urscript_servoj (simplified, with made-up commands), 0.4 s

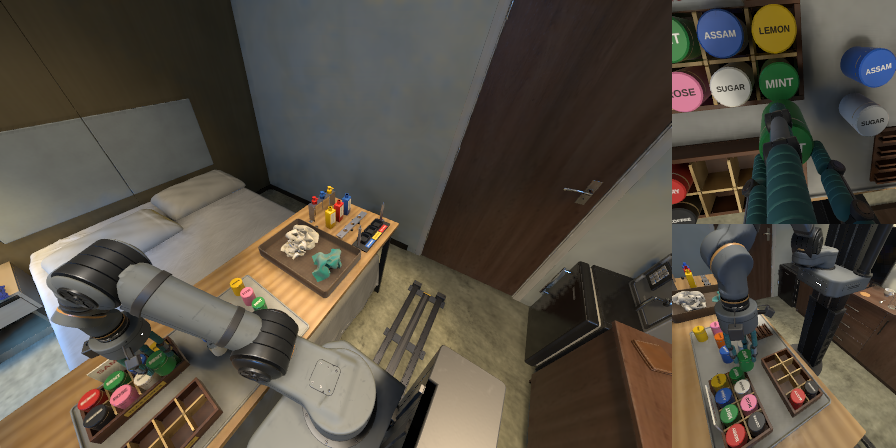R joints -14 -14 46 94 -12 46 -21, 573 231 164, 1 0 -100, 61 -80 1, 50. Torso joints 847. Base. Camera -9 101 910, 46 -61 -65, -79 -61 0
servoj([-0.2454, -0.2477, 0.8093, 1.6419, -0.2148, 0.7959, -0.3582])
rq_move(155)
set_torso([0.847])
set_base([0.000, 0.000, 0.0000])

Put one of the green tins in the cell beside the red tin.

servoj([-0.3647, -0.3291, 0.7581, 1.7583, -0.1879, 0.7191, -0.1823])
rq_move(174)
